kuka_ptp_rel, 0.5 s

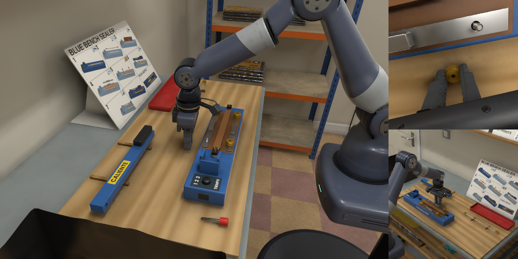R joints -6 46 76 0 58 0, 569 57 890, 0 0 -100, -11 99 0, 21. Torso joints 488. Base. Camera 381 759 1408, 20 -82 -54, -97 -25 2

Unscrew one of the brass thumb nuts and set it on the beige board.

PTP_REL {A1 0.06, A2 -0.14, A3 0.01, A4 -0.04, A5 0.11, A6 0.18}
GRIP(34.3)
